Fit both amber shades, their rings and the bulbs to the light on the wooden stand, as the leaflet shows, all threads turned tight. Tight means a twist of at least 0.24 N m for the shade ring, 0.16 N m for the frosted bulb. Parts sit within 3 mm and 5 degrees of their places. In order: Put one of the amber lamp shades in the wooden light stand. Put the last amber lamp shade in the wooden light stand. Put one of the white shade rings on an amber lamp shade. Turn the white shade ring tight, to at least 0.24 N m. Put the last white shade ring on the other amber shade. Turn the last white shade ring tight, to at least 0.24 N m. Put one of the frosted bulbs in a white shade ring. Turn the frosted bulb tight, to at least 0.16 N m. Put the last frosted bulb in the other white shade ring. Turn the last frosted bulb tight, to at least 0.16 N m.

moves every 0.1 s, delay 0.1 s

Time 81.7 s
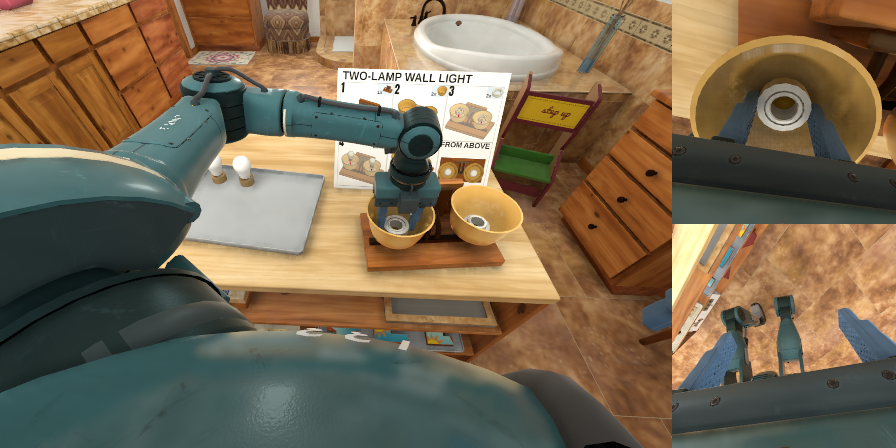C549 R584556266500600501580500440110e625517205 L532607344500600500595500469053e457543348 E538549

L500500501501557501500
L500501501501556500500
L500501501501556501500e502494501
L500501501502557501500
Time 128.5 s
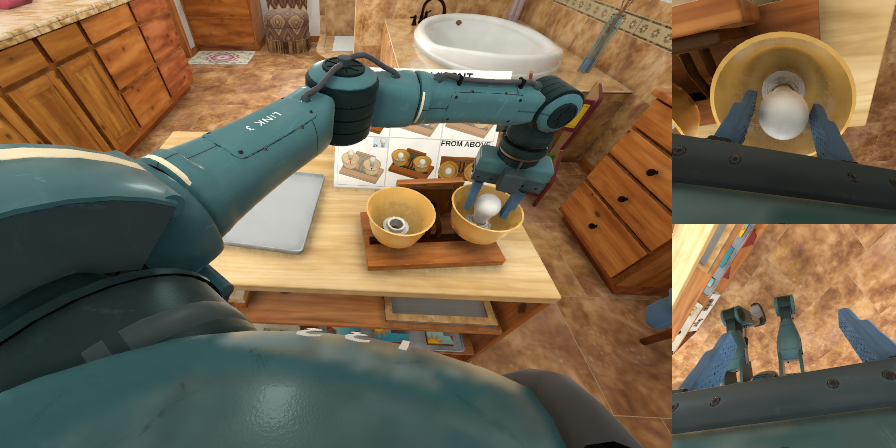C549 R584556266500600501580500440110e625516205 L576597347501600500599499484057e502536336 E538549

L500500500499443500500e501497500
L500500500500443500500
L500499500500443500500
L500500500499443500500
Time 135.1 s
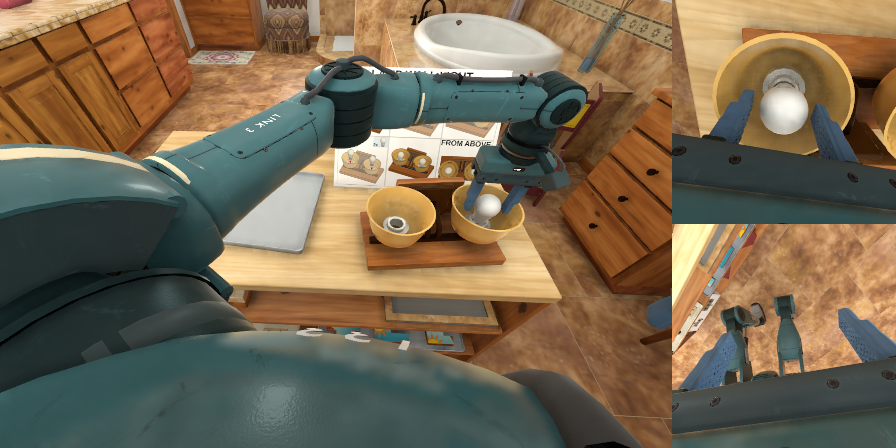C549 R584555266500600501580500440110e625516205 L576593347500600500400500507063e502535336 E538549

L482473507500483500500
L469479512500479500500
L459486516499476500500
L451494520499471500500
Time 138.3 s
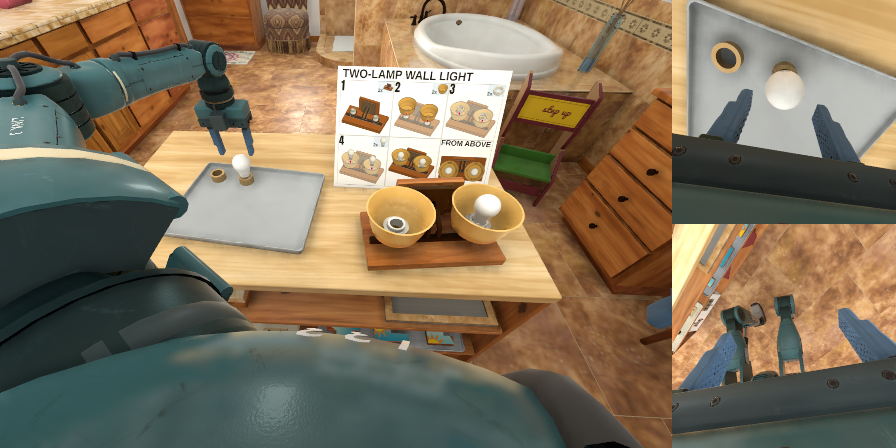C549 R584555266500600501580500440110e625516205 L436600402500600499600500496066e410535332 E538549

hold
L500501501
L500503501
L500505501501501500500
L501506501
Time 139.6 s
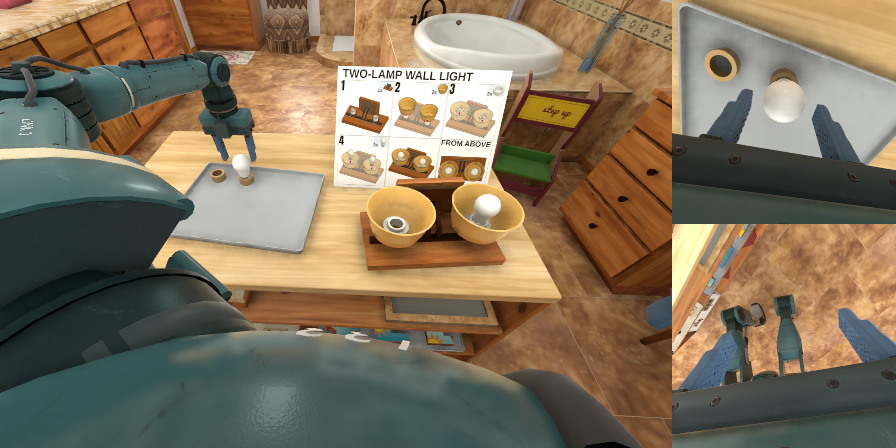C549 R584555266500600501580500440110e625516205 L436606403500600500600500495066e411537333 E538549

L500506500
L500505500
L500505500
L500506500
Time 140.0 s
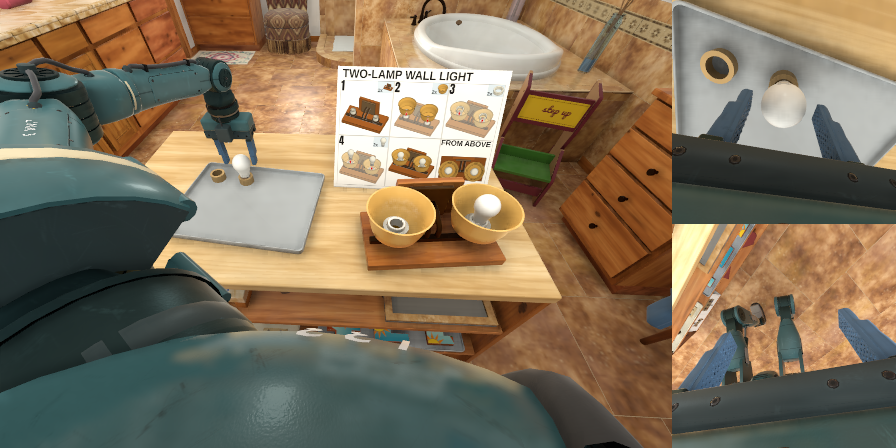C549 R584555266500600501580500440110e625516205 L436608403500600500600500495066e412537333 E538549

L500506500
L500506500
L500506500
L500506500
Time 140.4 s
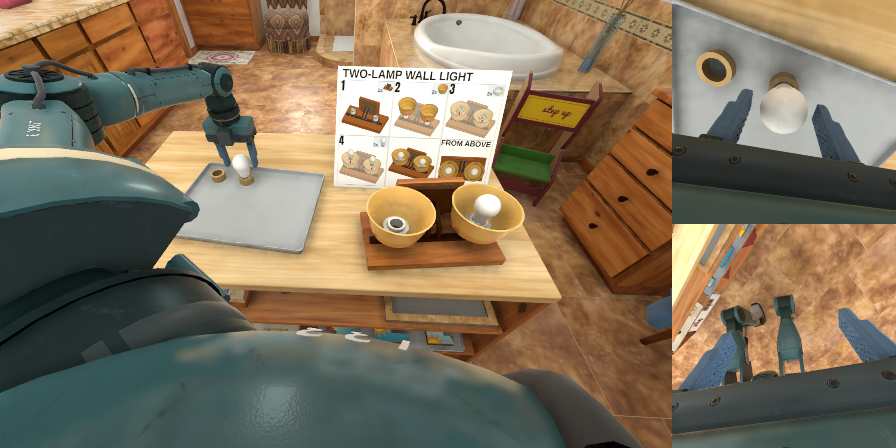C549 R584555266500600501580500440110e625516205 L436611402500600500600500495066e412538333 E538549

L500504500
L500502500
hold
L501500500500500500476
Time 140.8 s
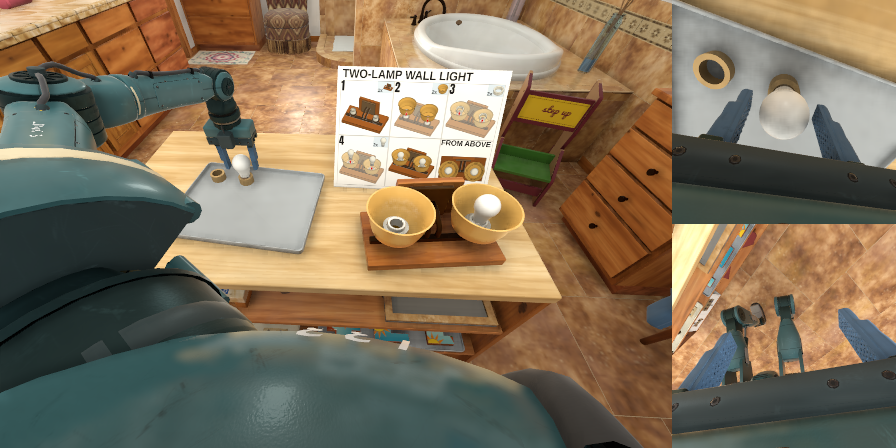C549 R584555266500600501580500440110e625516205 L436612403500600500600500495066e412538333 E538549

hold
L500500500
hold
hold
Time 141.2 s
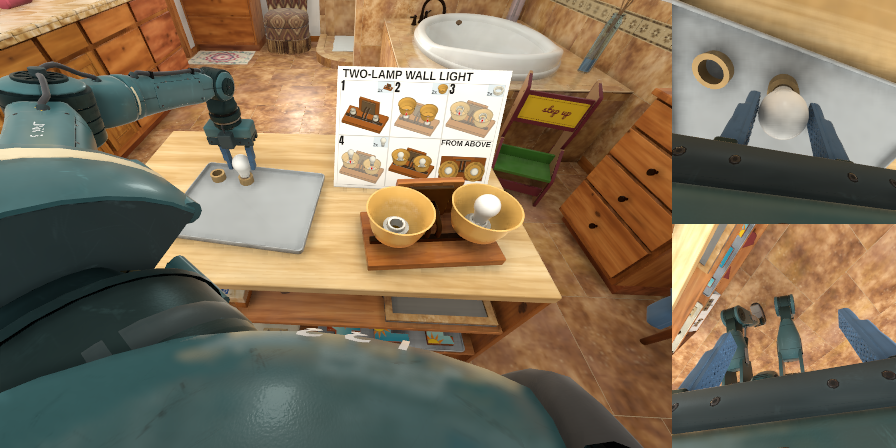C549 R584555266500600501580500440110e625516205 L436612403500600500600500495047e412538333 E538549

hold
L500500500500500500493
L500500500500500500504
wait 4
L500489500
L500478500
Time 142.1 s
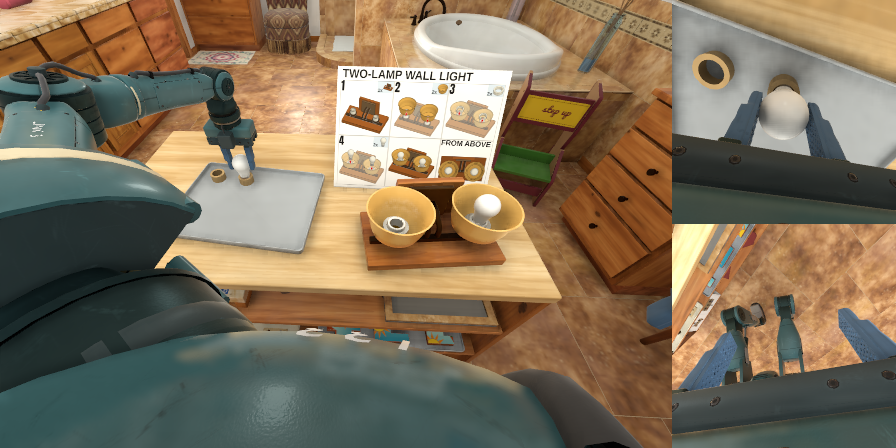C549 R584555266500600500580500440110e625516205 L436611402500600500600500495046e412538333 E538549

L503467498500497500500
L506462496500494500500
L512462492500492500500
L519467488500492500500
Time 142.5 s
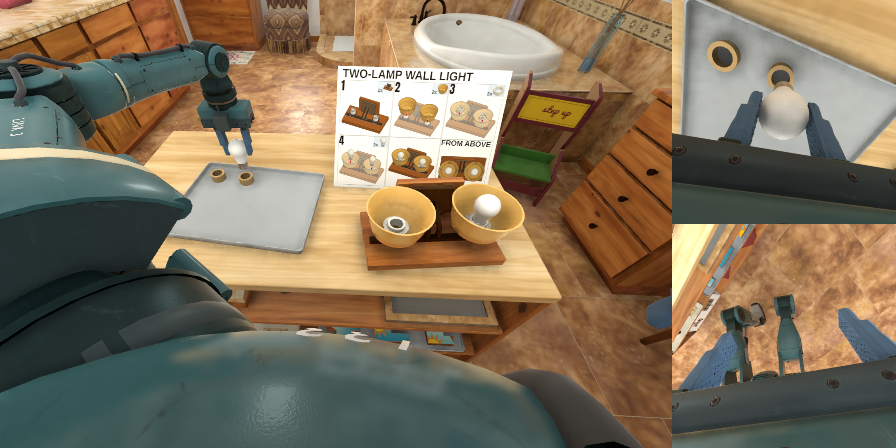C549 R584555266500600501580500440110e625516205 L440594400500600501600500503046e409535331 E538549

L528473482500490501500
L537476478499488500500
L544481473499486500500
Re500500500 L549486470500485500500e506494504
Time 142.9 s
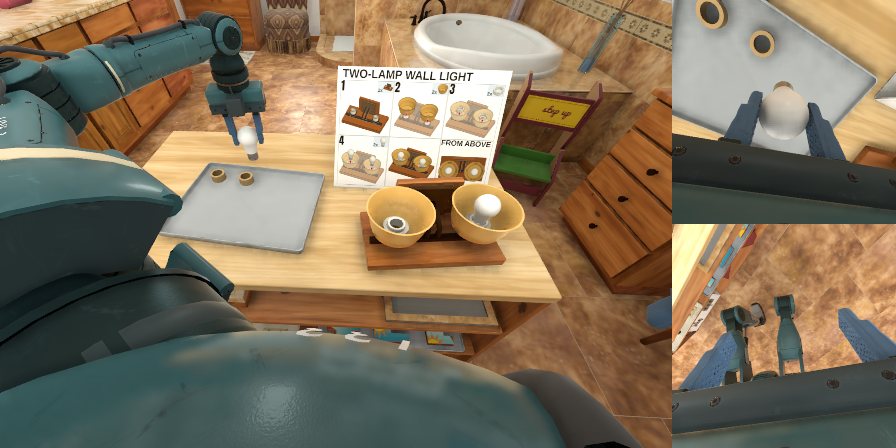C549 R584555266500600500580500440110e625516205 L453586392499600501598500518046e409534331 E538549

L552490469500484500500
L552491469499483499500
L552492468499482499500
L552492468500482499500
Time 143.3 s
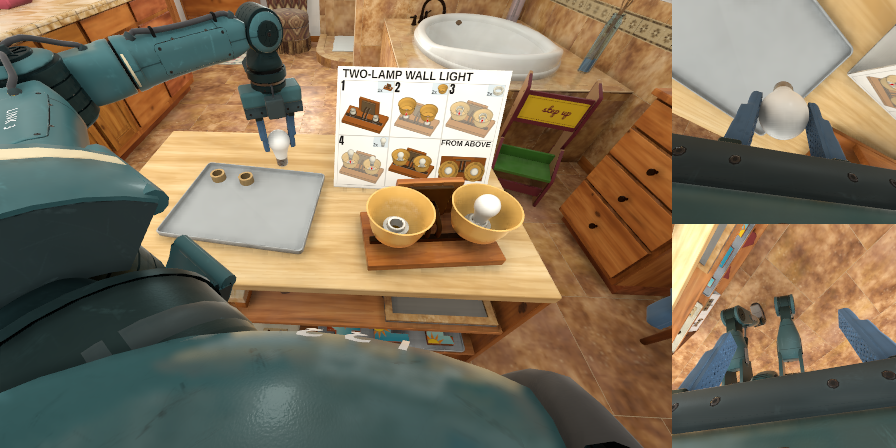C549 R584555266500600500580500440110e625516205 L475582379499600501591500541046e414532335 E538549

L552491468500482500500
L552491468499482500500e529492516
L552491468499483500500
L552491469500483499500
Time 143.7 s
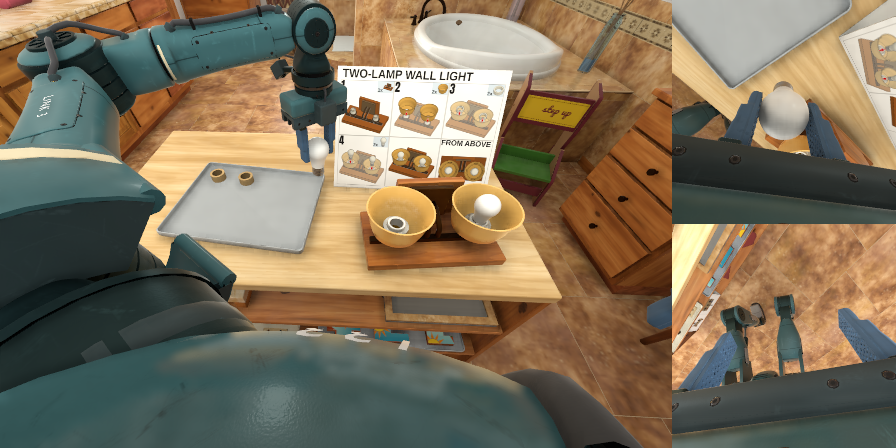C549 R584555266500600500580500440110e625516205 L499577364499600500576501565046e426529341 E538549

L552492468500483499500
L551493469500483499500
L548496471500485500500e542492510
L544501474500487500500e539492507
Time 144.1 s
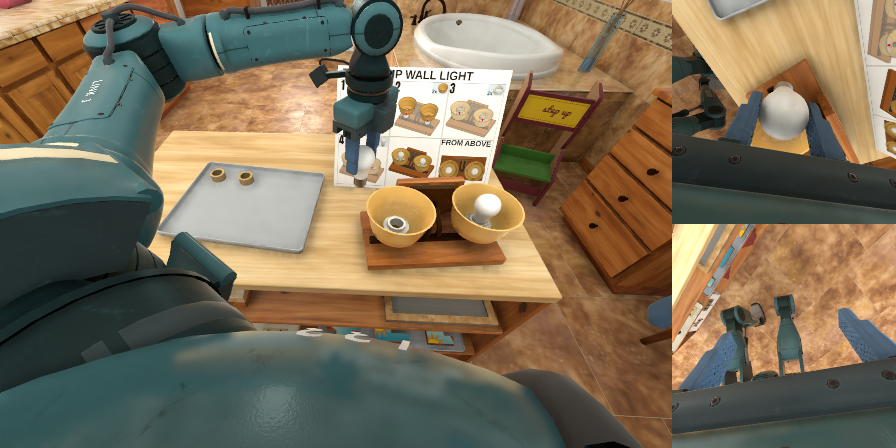C549 R584555266500600501580500440110e625516205 L517575353499600500561501579046e443526347 E538549

L537508478500490499500
L529514482500492499500
L521522488500493499500
L514526492500493500500
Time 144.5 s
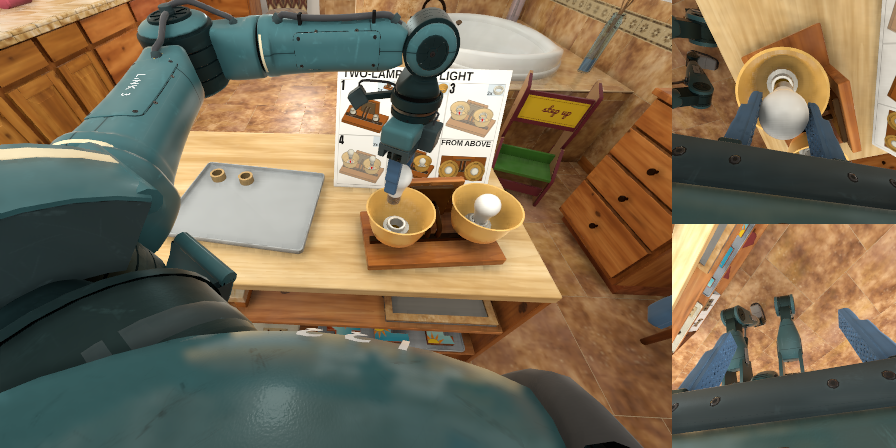C549 R584555266500600501580500440110e625516205 L530581345499600501551500586046e455527348 E538549

L507526496500495500500
L502521499
L500513500
hold
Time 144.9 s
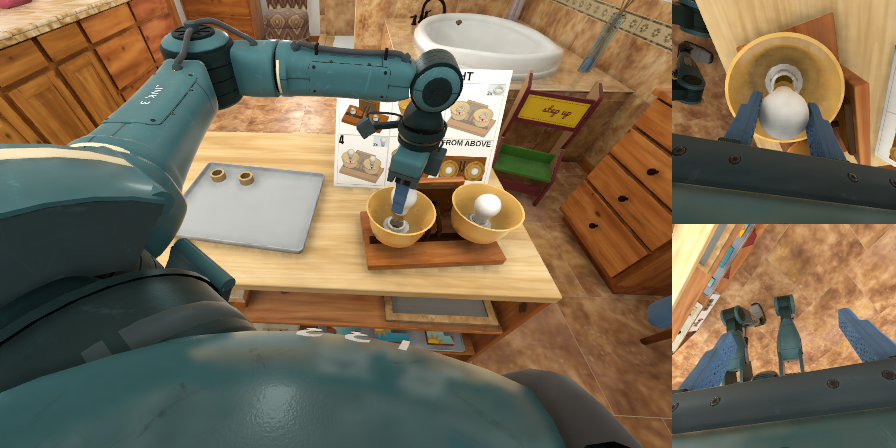C549 R584555266500600501580500440110e625516205 L532590344499600500547500588046e458531349 E538549

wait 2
L500500501
L500503501
L501505501
L501505500
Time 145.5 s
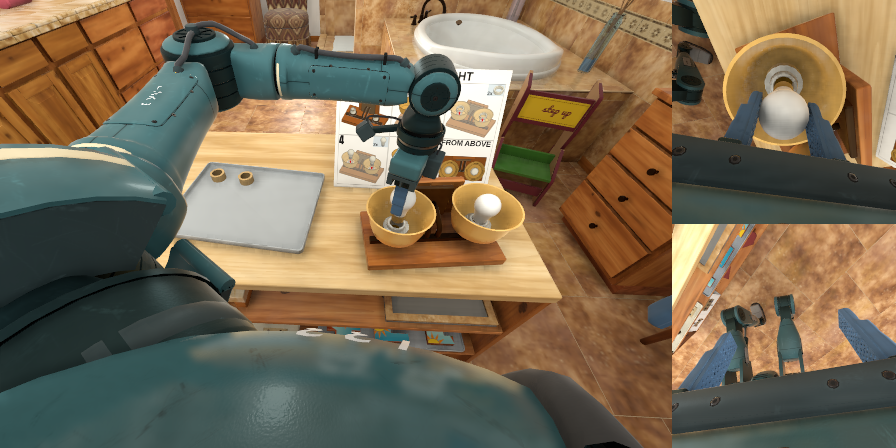C549 R584555266500600501580500440110e625516205 L532590344499600500547500588046e458531349 E538549

L501505500499500499500
L500505500
L499506500
L500506500
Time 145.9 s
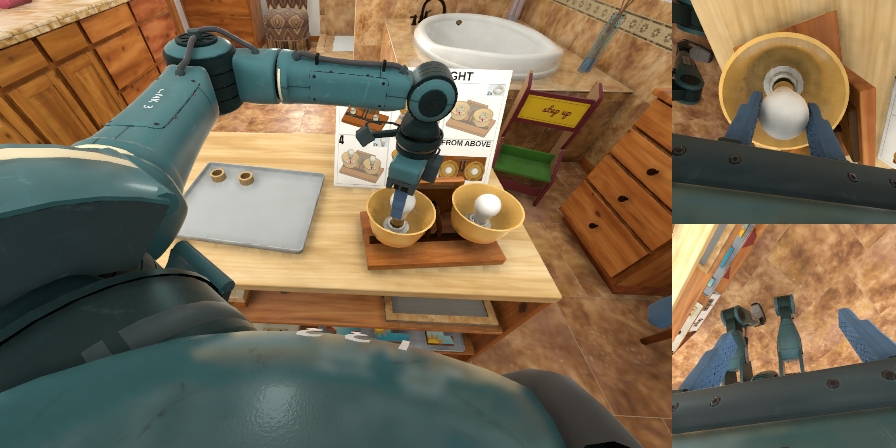C549 R584555266500600501580500440110e625516205 L532592345500600500547500588046e457533349 E538549

L500505500
L500505500
L500505500
L500505500
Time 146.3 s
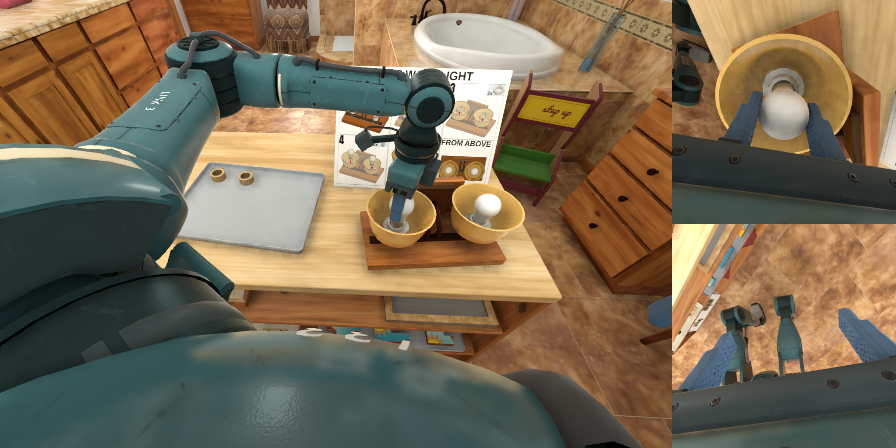C549 R584555266500600501580500440110e625516205 L532595345500600500547500588046e457534349 E538549

L500500500
hold
hold
hold
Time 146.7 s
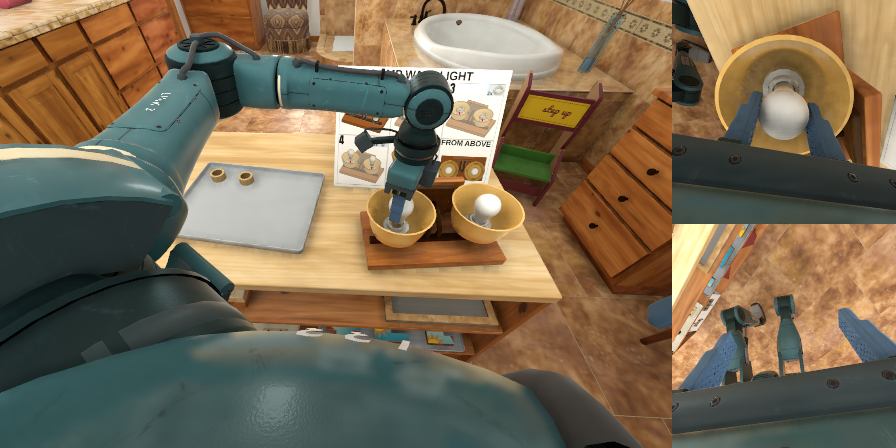C549 R584555266500600501580500440110e625516205 L532595345500600500547500588046e457534349 E538549

hold
hold
L501500500500522500505
L501500500500544501500
L500500500500555501500
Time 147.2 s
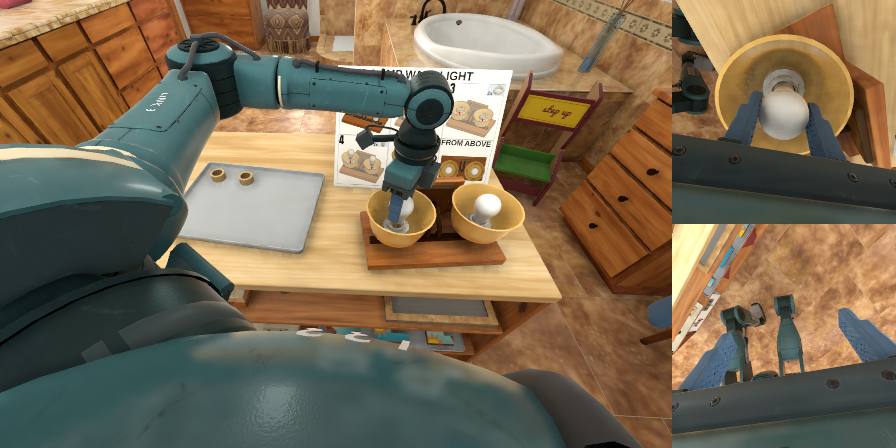C549 R584555266500600501580500440110e625516205 L532595345500600500571500571046e457534349 E538549

L500500500500556500500e500499501
L500500500500557500500
L500500499500557501500
L500500499500556501500e501498501
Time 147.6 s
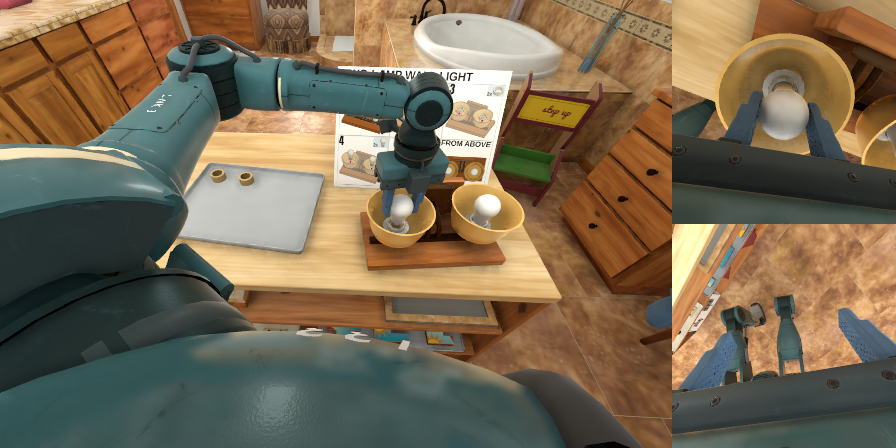C549 R584555266500600501580500440110e625516205 L532595345500600500600500498046e457535349 E538549

L500500499500556501500
L500500499500556501500
L499500500500557501500
L499500500501557501500e500498501
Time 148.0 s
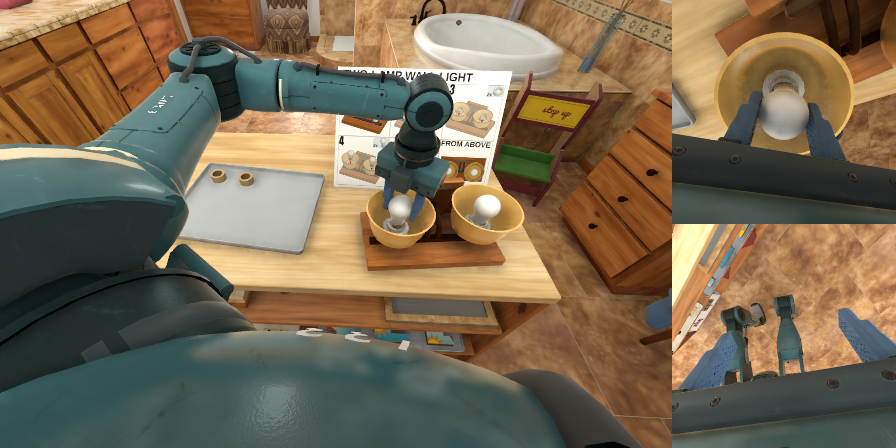C549 R584556266500600500580500440110e625516205 L532596344500600499567499426046e457535349 E538549

L499500500501556501500
L499500500501556501500
Re500500499 L499500500501556501500e500498500
L499500500501556501500
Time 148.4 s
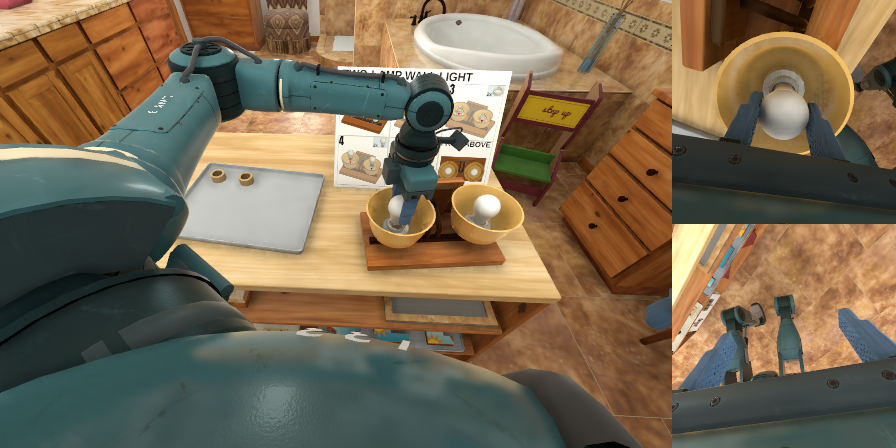C549 R584555266500600501580500440110e625516205 L532596344500600499494499400046e458534349 E538549

L499500501501556500500
L499500501501557500500
L499500501501557500500e499499501
L499500501501556500500
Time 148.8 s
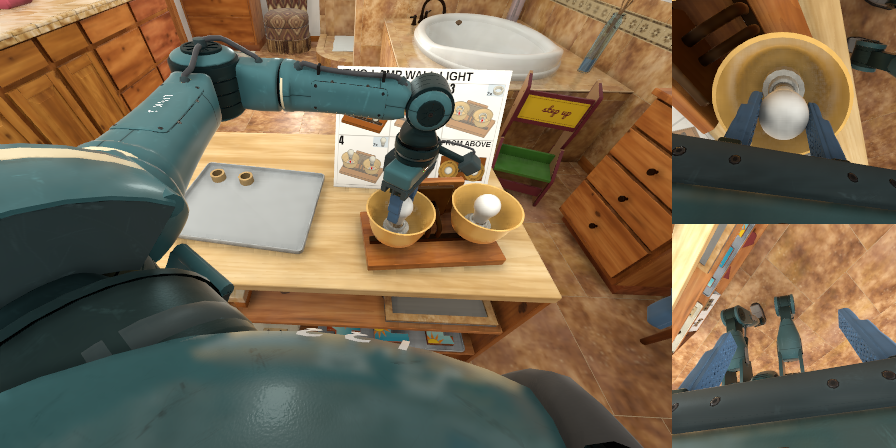C549 R584555266500600501580500440110e625516205 L532596344499600499423499436046e458534349 E538549

L499500501501556500500
Re500500499 L499500501501556500500e499498500
L500500501500556500500
L500500501500556500500
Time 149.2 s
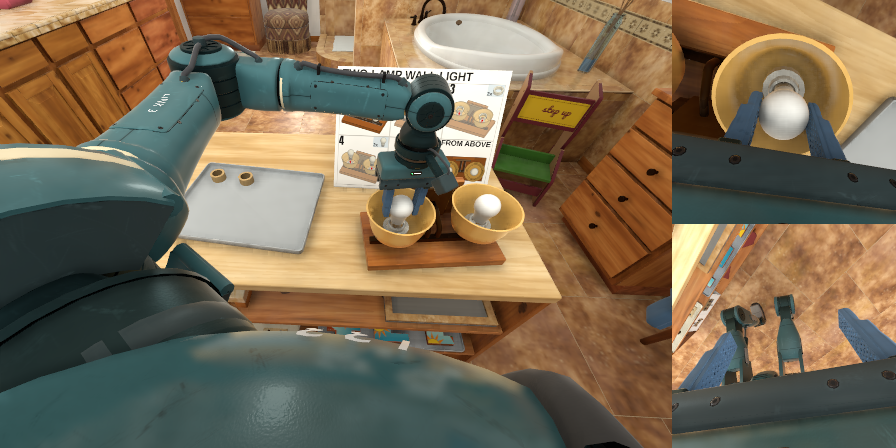C549 R584555266500600501580500440110e625516205 L532596344499600500401499511046e458534349 E538549

L500500501500557500500e499498499
L500500501500556500500
L500500501500556500500
L500500501500557500500
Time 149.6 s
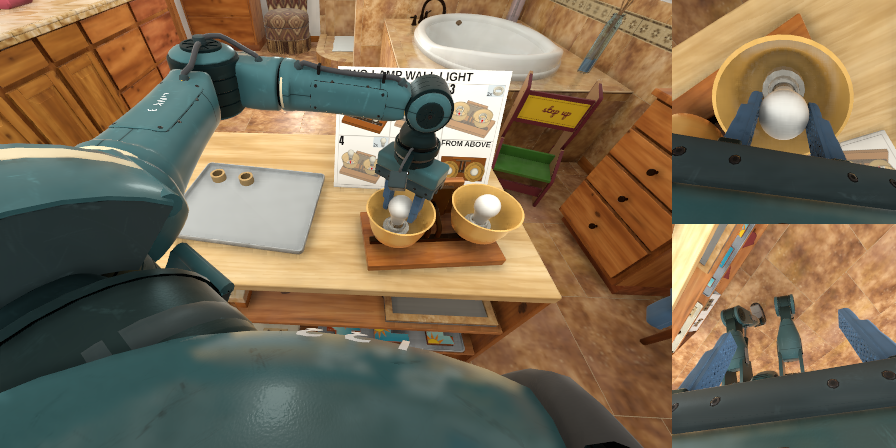C549 R584555266500600501580500440110e625516205 L532596344499600500439500579046e458534349 E538549

Re500500499 L500500501500553500511e500498500
L501500501500533500500
L501500500500508500500
L500500499500478500500
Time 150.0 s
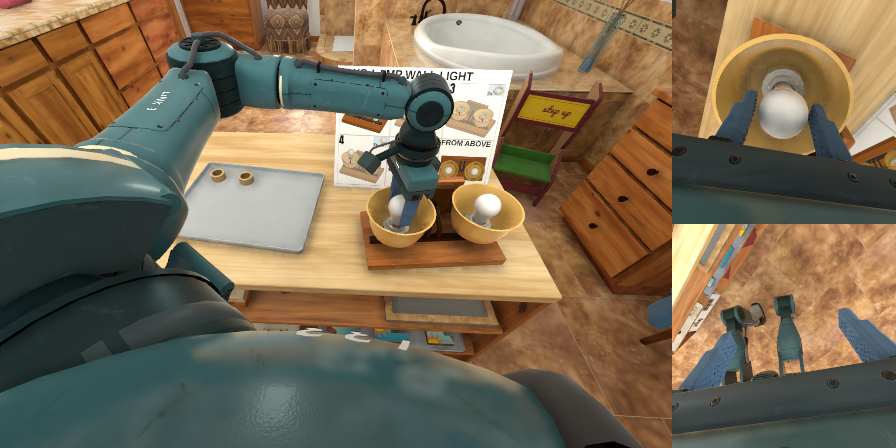C549 R584555266500600500580500440110e625515205 L532596345500600500483500598057e458533349 E538549

L499500500500456500500
L500500500500445500500
L500500500500443499500e500499500
Re501503501 L500500500500443499500
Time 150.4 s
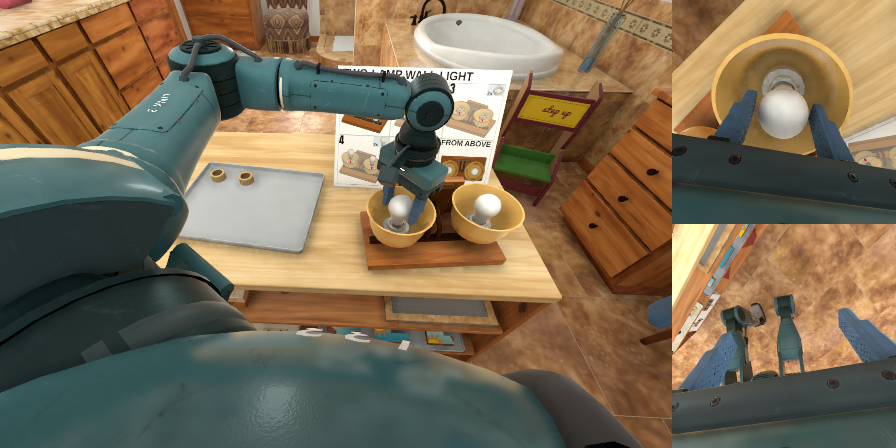C549 R584555266500600501580500440110e625516205 L532596344500600500417500556057e457535349 E538549

L500500500500443500500
L500500500500443500500
Re500500500 L500500500500443500500e501498500
L500500500500443500500
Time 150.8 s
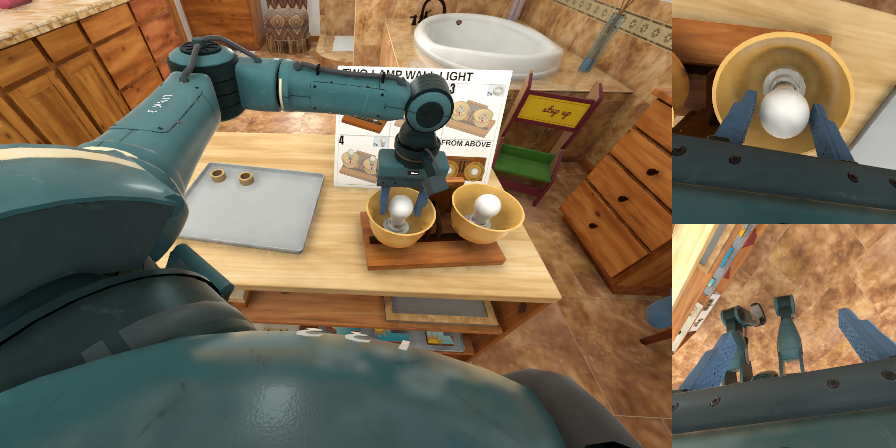C549 R584555266500600501580500440110e625516205 L532596344500600500401500487057e457534349 E538549

L500500500500443500500
L500500500500443500500
L500500500500443499500e500499501
L500500500500443499500
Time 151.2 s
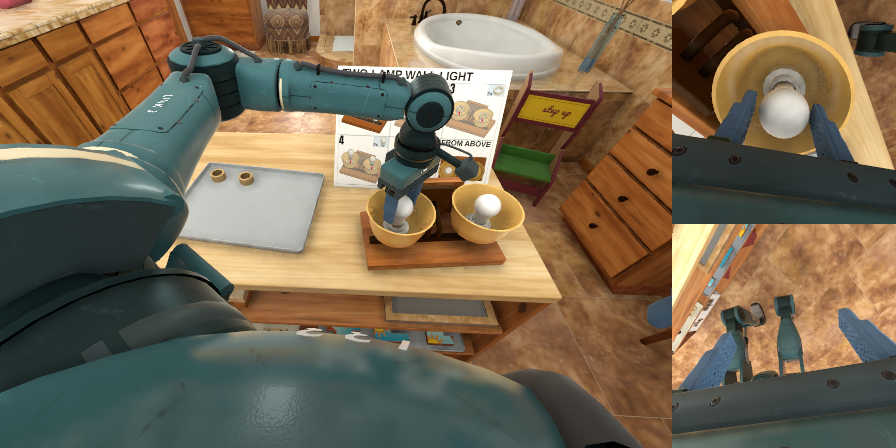C549 R584555266500600501580500440110e625516205 L532596345500600500450500413057e458535349 E538549

L500500500500443500500
L500500500500443500500e500500501
L500500500500443500500
L500500500500443499500
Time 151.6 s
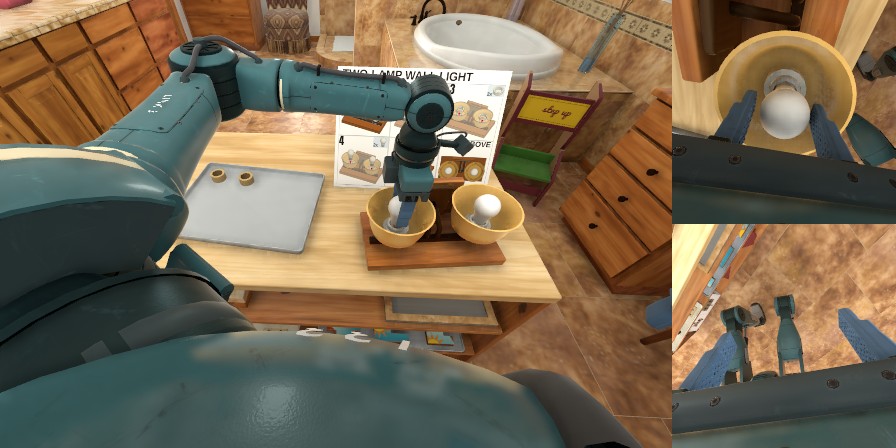C549 R584555266500600500580500440110e625516205 L532596345499600500519501402057e458534349 E538549

L500500500500443499500e500499500
L500500500500443499500
L500500500499444500500
L500501500499444500500e500500501
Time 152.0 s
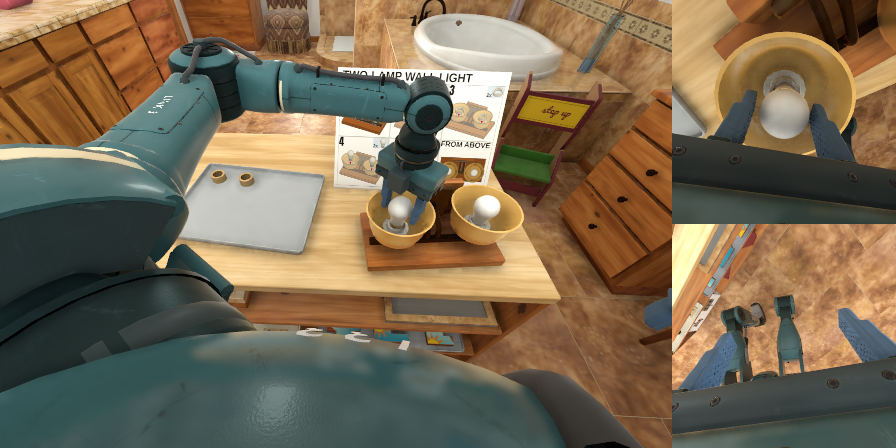C549 R584556266500600501580500440110e625517205 L532597345500600500585500447057e457535349 E538549

L500500500500443499500
L500499499500443499500
L500499500500443500500e500500501
L500500500500443500500
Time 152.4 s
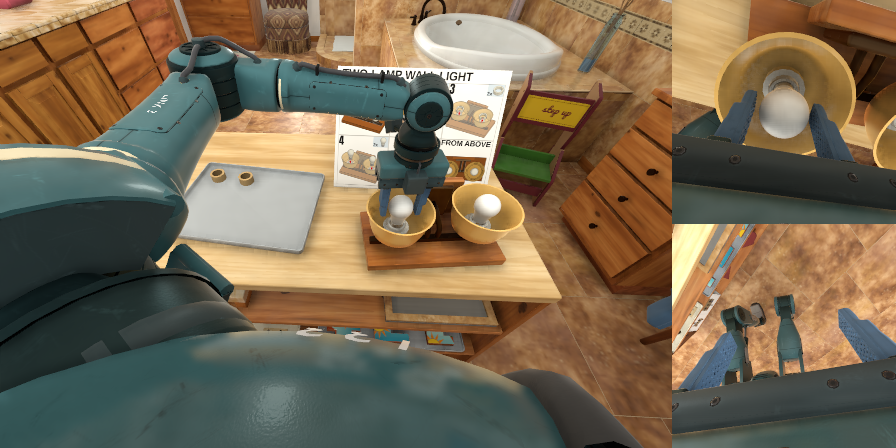C549 R584555266500600501580500440110e625516205 L532596345500600500597500525057e457535349 E538549

L500500500500443500500
L500501500500443499500e500500501
L500500500500446499500
L500500500500466500500
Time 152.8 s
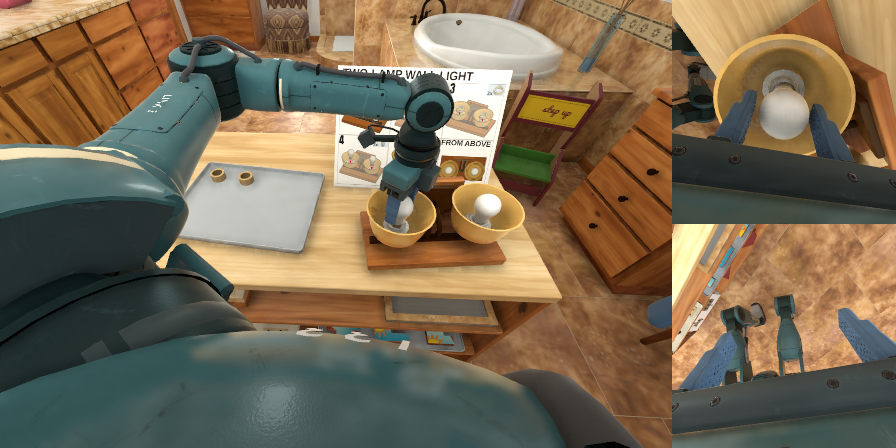C549 R584555266500600501580500440110e625516205 L532595345500600500549500587057e457534349 E538549

L500500500500486500500
L500500500500498500500
hold
L500500500500501500485
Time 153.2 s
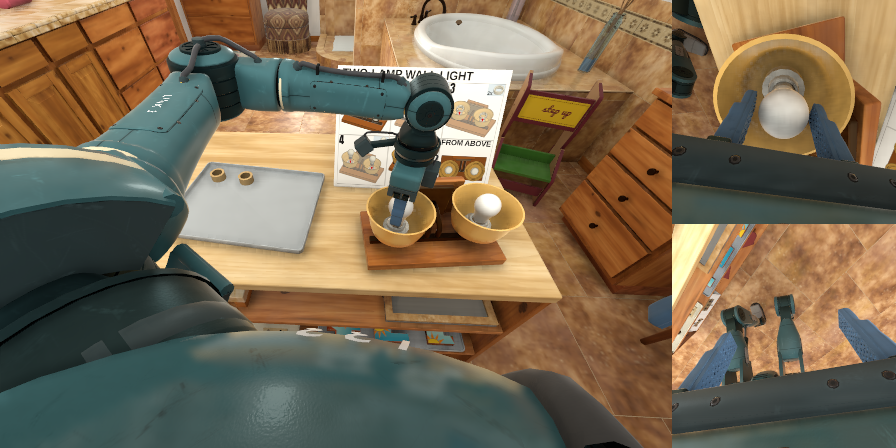C549 R584555266500600501580500440110e625516205 L532595344500600500538500592057e457534349 E538549

L500500500500501500500
L500500500500506500500
L500500500500524500500
L500500500500544500500e500498501
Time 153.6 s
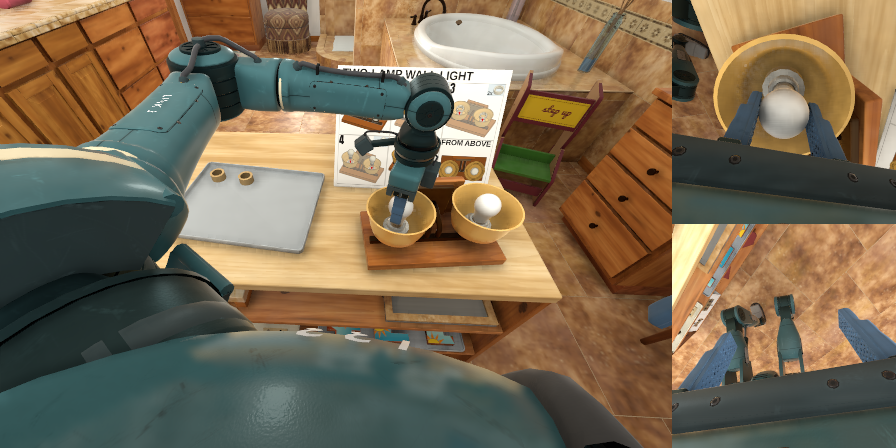C549 R584555266500600501580500440110e625516205 L532595344500600500551500586047e457535349 E538549

L500500500500555501500
L500500500500557501495
L500500500500557501500e500500501
L500500500500557501500
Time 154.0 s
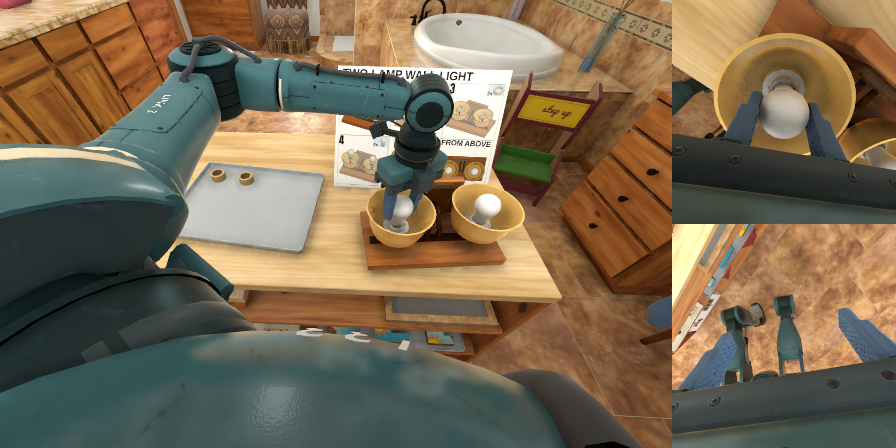C549 R584555266500600501580500440110e625516205 L532596344500600500597500523046e457534349 E538549

L500500500500557501500
L500500500500557501500e501499501
L500500500500557501500
L499500500500558501500e501498501
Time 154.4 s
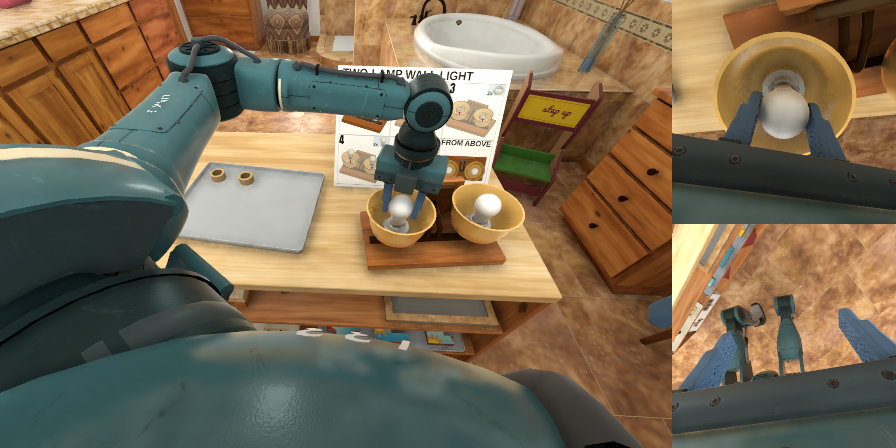C549 R584555266500600501580500440110e625516205 L532596344500600500584499445046e457534349 E538549

L499500500501558501500
L499500500501557501500
L499500500501557501500e502499501
L500500500501557501500
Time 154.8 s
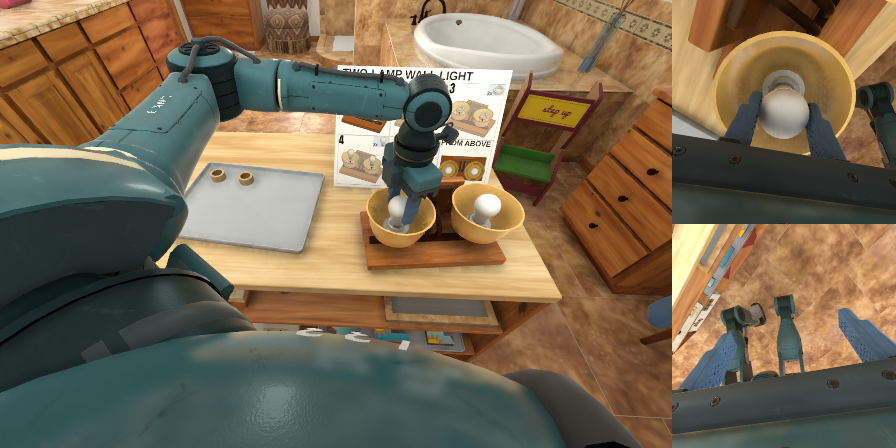C549 R584555266500600501580500440110e625516205 L532596344500600499516499401046e457535349 E538549

L500500501501557501500
L500500501502557501500e501498501
L500500501502557500500
L500500501501557500500
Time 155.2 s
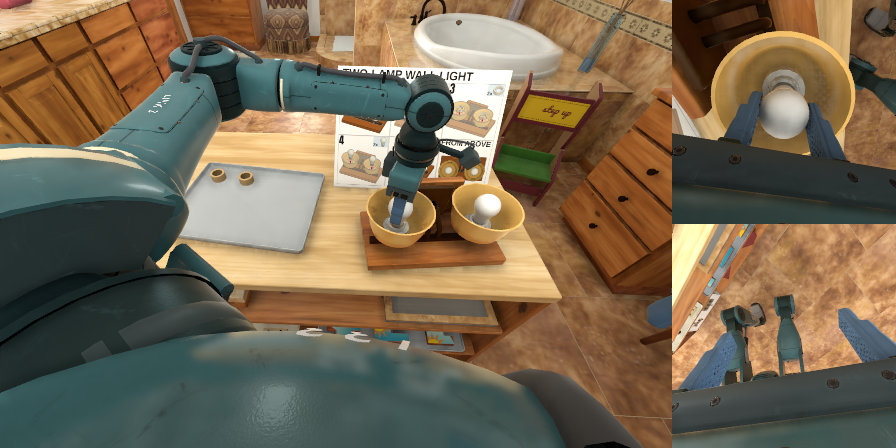C549 R584555266500600501580500440110e625516205 L532596344499600499439499420046e458534349 E538549

L500500501501558499500e499499501
L500500501501558499500
L500500501501557500500
L500500501501557500500e499499501
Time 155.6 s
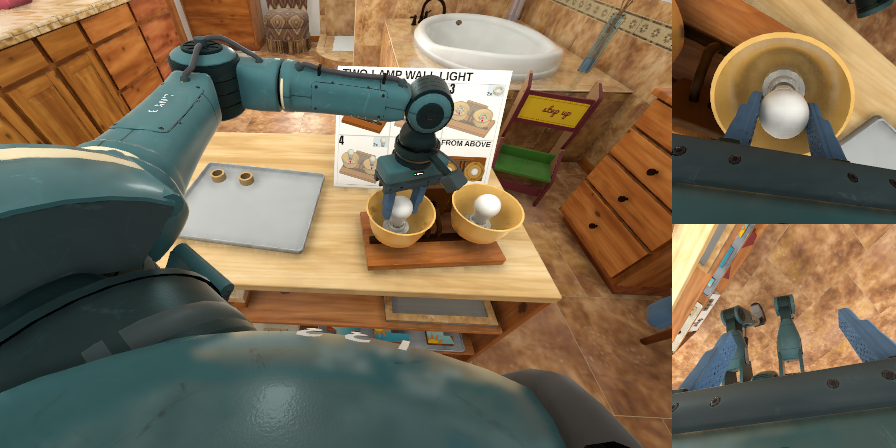C549 R584555266500600501580500440110e625516205 L532596344499600500400499501046e458535349 E538549

L500500500500557499500
L500500500500557500500
Re500501500 L500500500500557500500e499498500
L500500500500557500500
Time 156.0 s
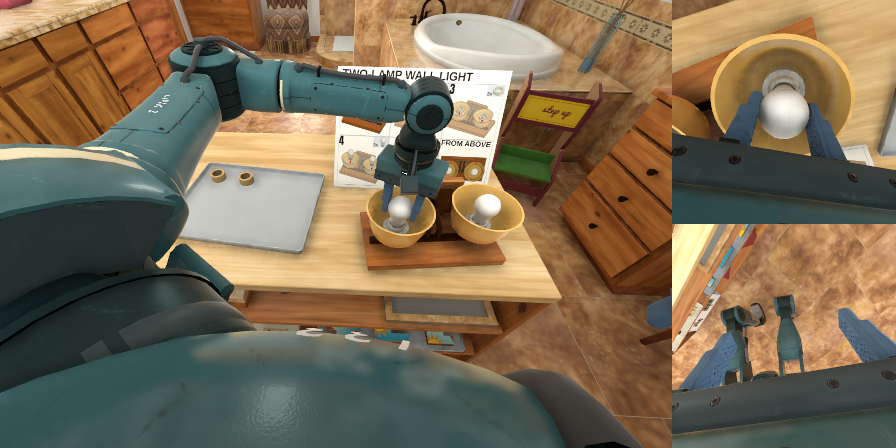C549 R584555266500600501580500440110e625516205 L532596344500600500425500566046e458534349 E538549

L500500500500557500500
L500500500500554500511
L500500500500534500500
L500500500500508500500e501498501
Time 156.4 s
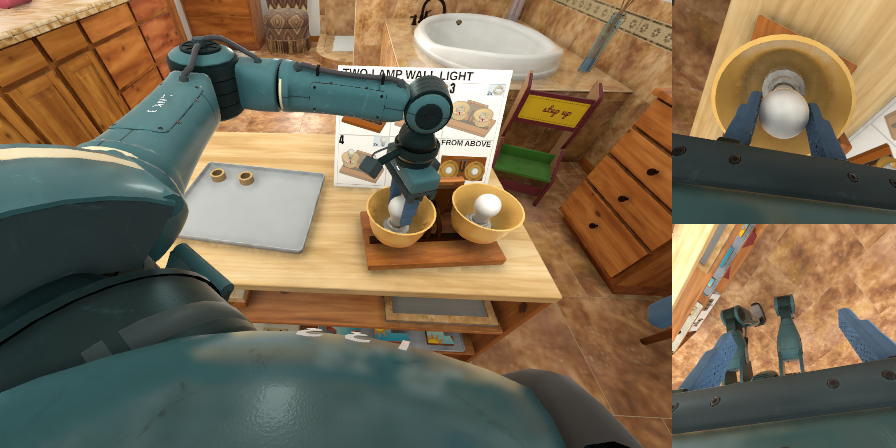C549 R584555266500600501580500440110e625516205 L532596344500600500485500599056e457534349 E538549

L500500500500478500500
L500500500500456500500
L500500500500445500500e500499501
L500500500500443500500
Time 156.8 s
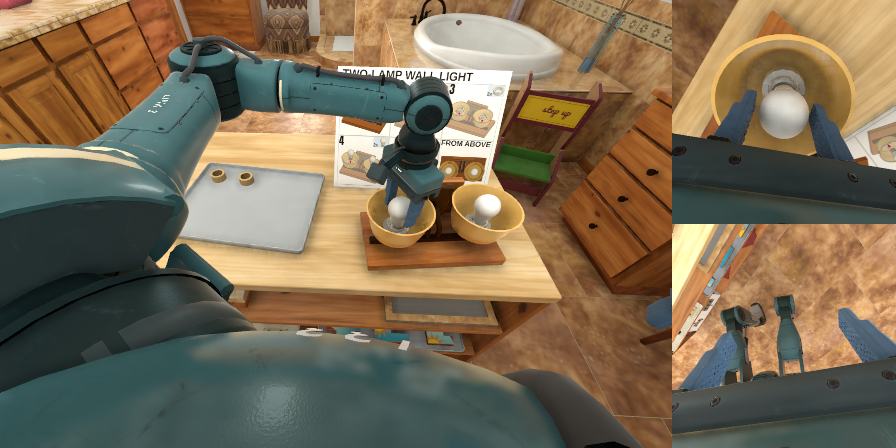C549 R584555266500600501580500440110e625516205 L532597344500600500439500579057e458534349 E538549

L500500500500443500500
L500501500500443499500e500500500
L500500500500443499500
L500499500500443500500
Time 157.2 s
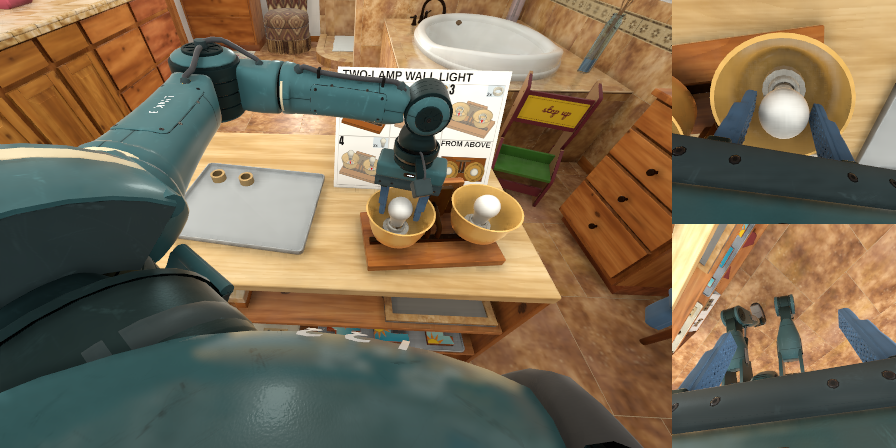C549 R584556266500600501580500440110e625516205 L532597345500600500400500509057e457535349 E538549

L500500500499443500500e500500501
L500500500500443499500
L500500500500443500500
L500500500500443500500e501500501
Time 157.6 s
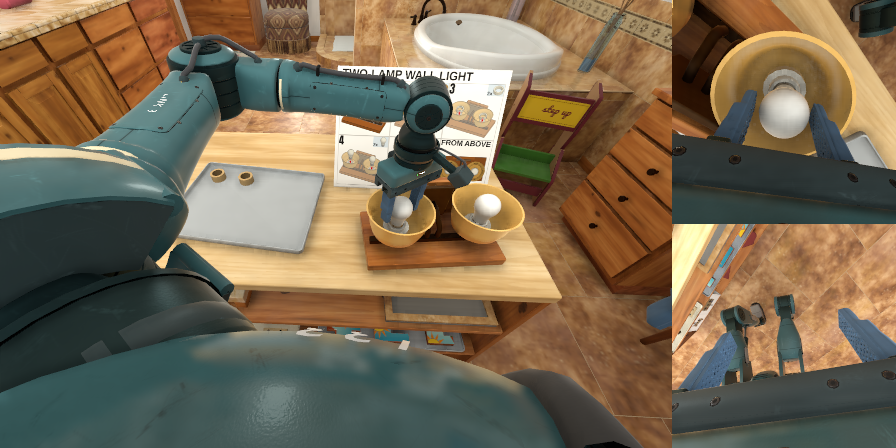C549 R584555266500600501580500440110e625516205 L532596345500600500425500434057e458535349 E538549

L500500500500443500500
L500500500500443499500
L500500500500443499500e500500501
L500500500500443500500
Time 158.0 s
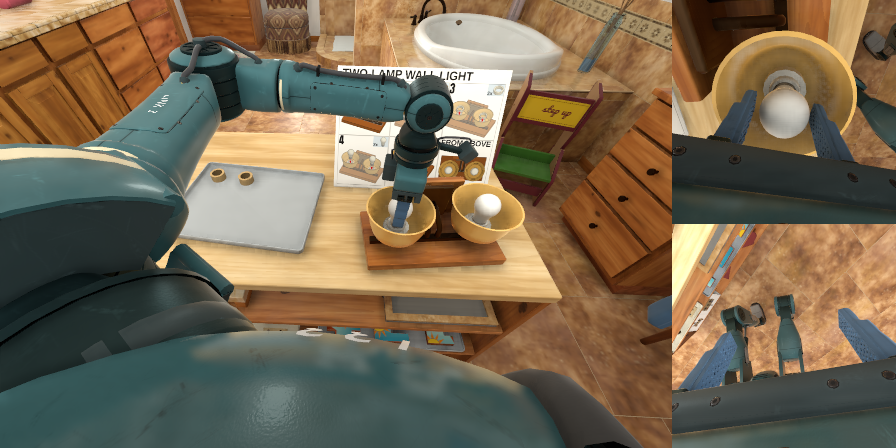C549 R584555266500600501580500440110e625516205 L532596345500600500507500400057e457535349 E538549

L500500500500443500500
L500500500500443499500e500499501
L500500500500443499500
L500500500499443499500
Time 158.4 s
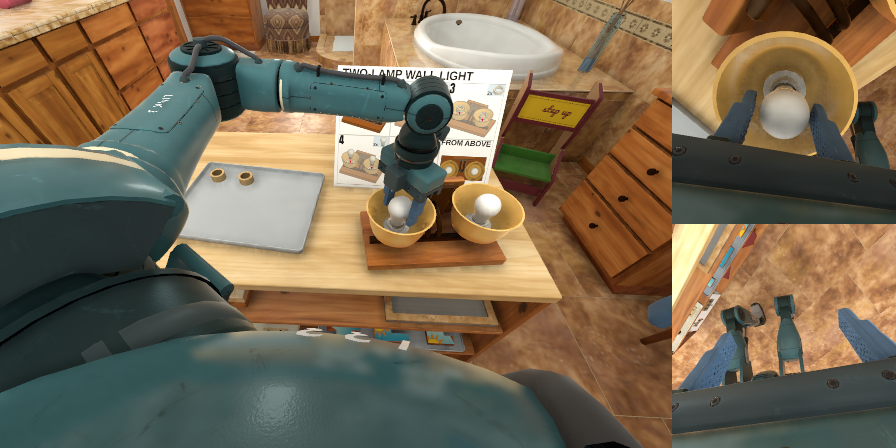C549 R584555266500600501580500440110e625516205 L532596345500600501571500429057e458534349 E538549

L500501500499443500500e500500501
L500500500500443500500
L500499500500443500500
L500500500500443499500
